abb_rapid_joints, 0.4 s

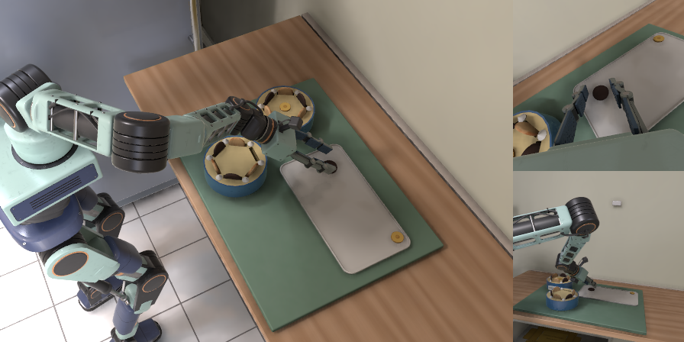R joints -101 -68 -123 116 -152 49 -69, 570 -357 64, 65 -46 -60, -57 -82 0, 51. Torso joints 392. Camera -89 -897 1180, 36 45 -82, 79 -62 1
MoveAbsJ [-101.1,-68.2,-122.8,116.1,-152.5,49.1,-68.8], vmax, fine, tool0;
g_MoveTo 50.8;
Set_torso [392.4];

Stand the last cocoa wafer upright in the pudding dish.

MoveAbsJ [-102.3,-70.4,-123.9,113.9,-153.3,48.8,-69.1], vmax, fine, tool0;
